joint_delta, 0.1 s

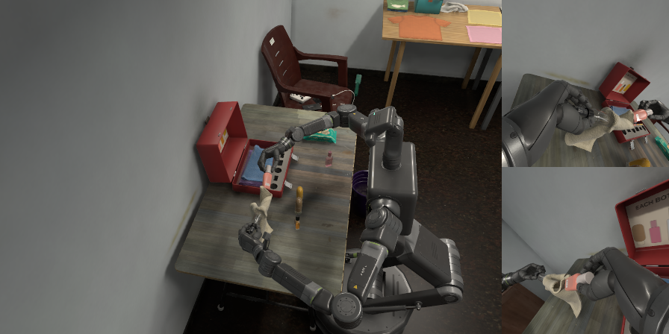R joints 66 58 -65 107 113 -20 32, 523 -90 956, -10 93 -36, 99 14 10, 17, tips 15 31 125, 21 62 125, 4 63 124, -12 58 122, -28 60 109. L joints 51 71 -52 104 132 -26 18, 523 218 934, 2 -94 -34, -100 -2 2, 17, tips 16 -30 124, 22 -60 126, 3 -62 125, -13 -55 121, -28 -57 109. Torso joints 213. Base. Camera 248 1167 2257, 19 -68 -71, -97 -23 -4

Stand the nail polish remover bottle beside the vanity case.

R466506518514526536501485t501521493i499489496m500492497r500500500l500500500 L455478547483575492438485t501483495i499507498m501508497r500500500l500500500 B500500500
